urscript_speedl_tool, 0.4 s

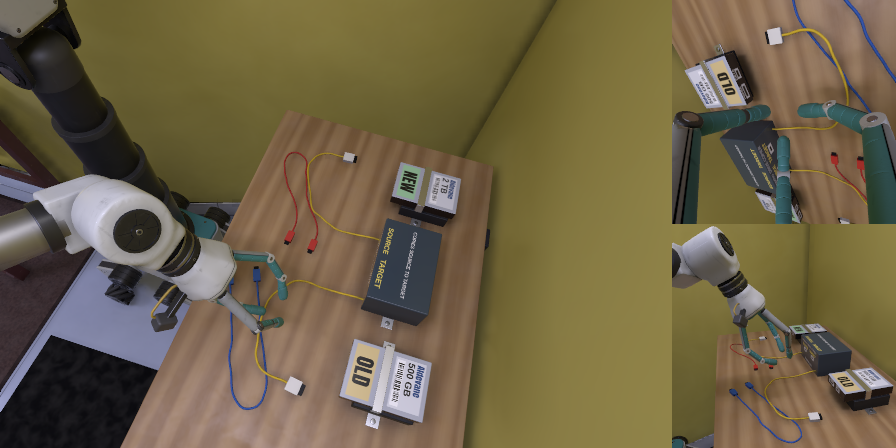R -54 633 185, 50 86 -6, -38 28 88, 36, tips 0 -24 200, 21 12 200, -21 12 200. Camera 781, 7 87 48, 100 -8 0

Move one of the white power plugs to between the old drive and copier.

speedl(in_tool([0.080, -0.059, -0.007, 0.29, 0.11, -0.90]), a=5)
rq_move(202)
set_thumb([0.000, 0.000, 0.000])
set_index([0.000, 0.000, 0.000])
set_middle([0.000, 0.000, 0.000])
